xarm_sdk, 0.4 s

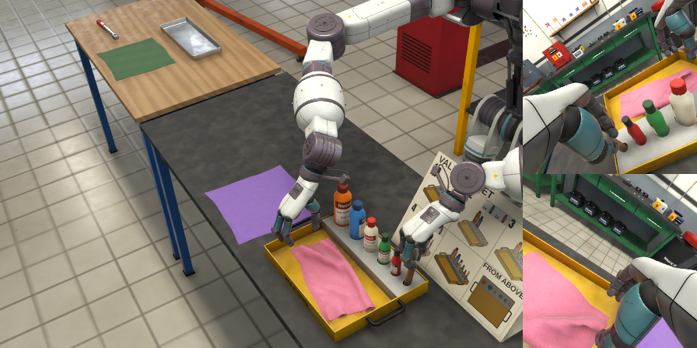R 843 12 99, -10 2 -99, 99 -7 -10, 66, tips 21 15 153, 30 101 155, 6 101 155. L 692 288 125, 11 -2 -99, -99 1 -11, 2, tips 22 -44 153, 30 -63 153, 6 -70 155. Base. Camera 1509 1013 1288, -38 -68 -63, -83 55 -9
right.set_servo_cartesian([843.1, 12.3, 98.6, -174.1, -0.6, 85.8])
right.set_gripper_position(472)
right.move_thumb(21.2, 14.7, 153.5)
right.move_index(30.0, 101.2, 154.8)
right.move_middle(5.8, 101.2, 155.0)
left.set_servo_cartesian([692.0, 287.6, 125.3, -173.5, -1.1, -90.6])
left.set_gripper_position(14)
left.move_thumb(22.1, -44.3, 152.5)
left.move_index(30.1, -63.5, 153.4)
left.move_middle(5.7, -69.9, 154.9)
base.move(0.0, 0.0, 0.0)

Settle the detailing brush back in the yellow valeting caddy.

right.set_servo_cartesian([843.5, 12.1, 98.6, -174.1, -0.6, 85.8])
right.set_gripper_position(474)
right.move_thumb(21.3, 14.9, 153.5)
right.move_index(30.0, 101.4, 154.8)
right.move_middle(5.8, 101.0, 154.9)
left.set_servo_cartesian([703.2, 284.0, 125.1, -180.0, -0.3, -90.5])
left.set_gripper_position(0)
left.move_thumb(22.0, -52.3, 150.2)
left.move_index(29.8, -60.7, 152.3)
left.move_middle(6.3, -63.5, 152.6)
